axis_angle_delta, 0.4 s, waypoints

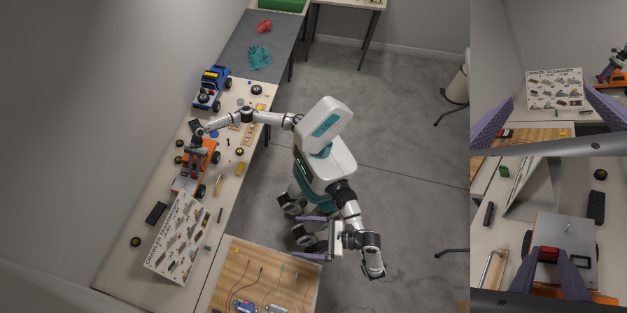R 686 -271 964, 37 47 -80, 79 -61 1, 33. L 364 366 1307, 82 -48 -30, -50 -86 1, 128. Base. Camera 634 659 2441, -12 -54 -84, -95 32 -7

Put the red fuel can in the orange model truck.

right position: 0.0 -0.1 -0.9; rotation: -0.72 -0.34 -0.60 0.1; gripper: 2.9
left position: 0.0 0.0 0.0
base: 0.0 0.0 0.0
